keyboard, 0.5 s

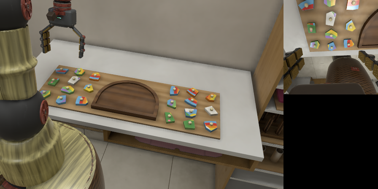R -279 609 900, -5 97 -25, 98 0 -21, 132. Base. Camera 792, 4 67 75, 100 -5 0

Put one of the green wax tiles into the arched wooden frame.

> a28 f44 w11 i5 e8 l2 x42
